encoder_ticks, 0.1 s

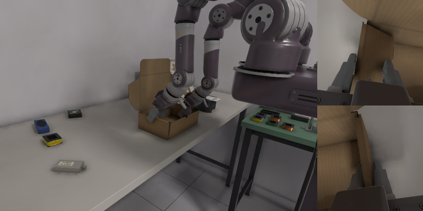R joints -10 44 55 87 9 -39 2, 450 -142 30, 55 0 -83, 0 -100 -1, 18. L joints -19 47 34 106 12 -42 7, 449 85 74, 56 -5 -82, -2 -100 5, 49. Torso joints 811. Base. Camera -43 719 379, 57 -76 -30, -78 -62 7
1934,2550,2672,3033,2145,1604,2071,18,1827,2584,2438,3253,2189,1574,2132,49,811,0,0,2048

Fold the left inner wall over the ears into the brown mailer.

1933,2560,2676,3024,2147,1591,2071,18,1815,2622,2435,3223,2233,1577,2094,49,810,0,0,2048
